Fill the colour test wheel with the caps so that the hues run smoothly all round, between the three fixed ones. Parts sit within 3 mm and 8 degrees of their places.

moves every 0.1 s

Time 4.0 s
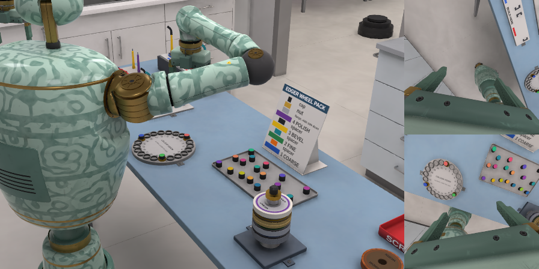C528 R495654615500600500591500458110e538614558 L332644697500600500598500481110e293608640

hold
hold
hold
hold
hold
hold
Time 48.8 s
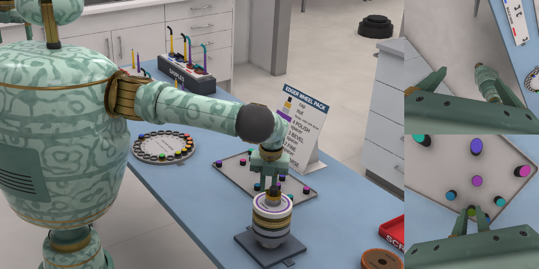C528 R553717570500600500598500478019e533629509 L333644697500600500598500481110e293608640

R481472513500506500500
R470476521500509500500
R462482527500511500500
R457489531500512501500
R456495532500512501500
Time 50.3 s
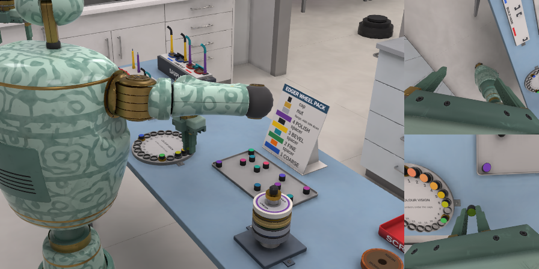C528 R490707615500600499568499426019e538639562 L332644697500600500598500481110e293608640

R463511527501512500500
R469512521501510500500
R478511515501508501500
R487509509500506501500
R494505504
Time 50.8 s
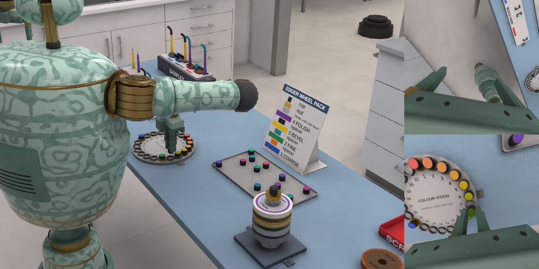C528 R476713625500600500554500416019e531643580 L332644697500600500598500481110e293608640

hold
hold
hold
R501504499
R501509500
R501511500
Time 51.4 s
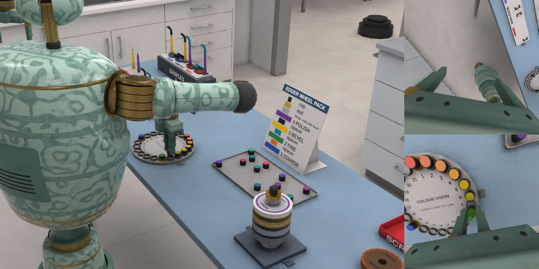C528 R476715626500600500554500416019e530644580 L332644697500600500598500481110e293608640

R500510499
R499509499
R499508500
hold
hold
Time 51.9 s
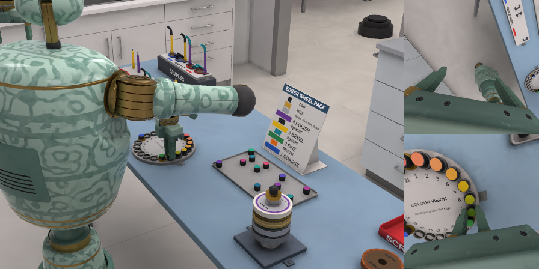C528 R476720626500600500554500416019e529647580 L332644697500600500598500481110e293608640

hold
R500501500500500500513
hold
hold
R500499499
hold
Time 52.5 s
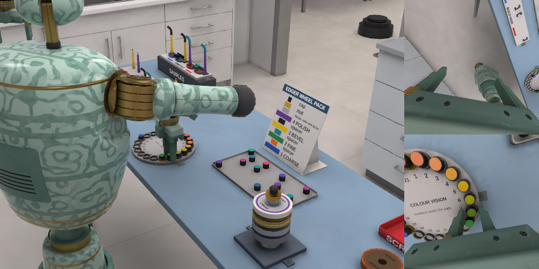C528 R476720626500600500554500416032e529647580 L332644697500600500598500481110e293608640

hold
hold
R500489500
R502479500
R512474502500498500500
R524475503500497500500
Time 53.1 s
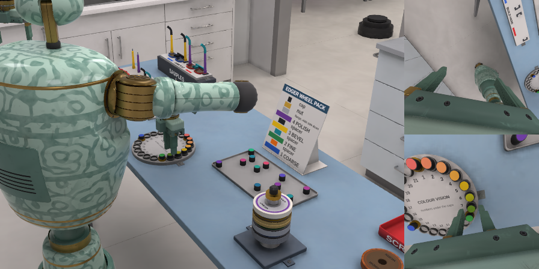C528 R477713626500600500555500416032e531643579 L332644697500600500598500481110e293608640

R538480505500495500500
R548486507500493500500
R553492508500493500500
R553496508500493499500
R553499507500493499500
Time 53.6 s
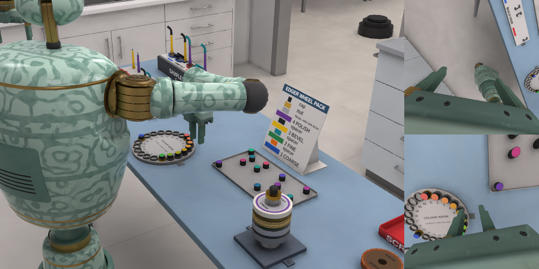C528 R502706630500600500564500423032e537638567 L332644697500600500598500481110e293608640

R554500507500493500500
R554501507500493500500
R553504508500492499500
R552509508500492499500
R550513508501493499500
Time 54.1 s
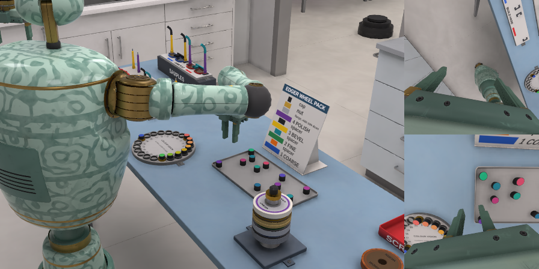C528 R529708634499600499573500432032e538639563 L332644697500600500598500481110e293608640

R544516507501493499500
R535516505501494499500
R523514503500495499500
R513511502500497499500
R506506502
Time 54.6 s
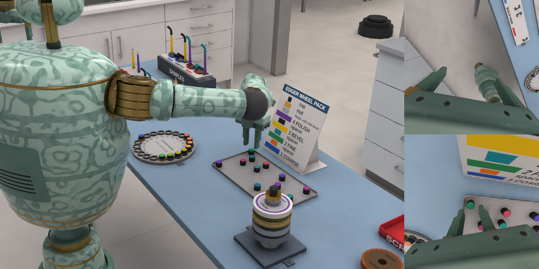C528 R546715636500600500580500439032e536643566 L332644697500600500598500481110e293608640

hold
hold
hold
R498506501
R498512503
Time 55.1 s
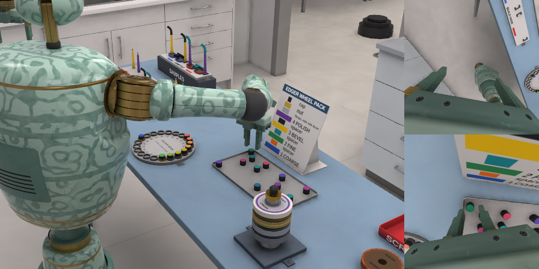C528 R546717636500600500580500439032e536644566 L332644697500600500598500481110e293608640

R498513502
R499510501
R500506499
R500502499
hold
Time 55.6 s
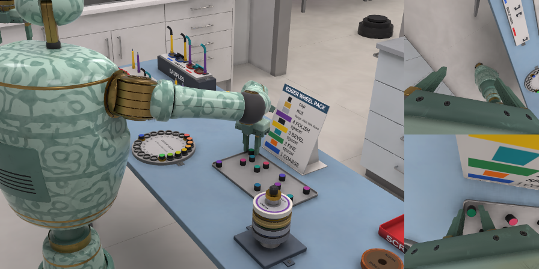C528 R546721637500600500580500439032e535646568 L332644697500600500598500481110e293608640

hold
R500499500500500500468
hold
hold
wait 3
R500490499
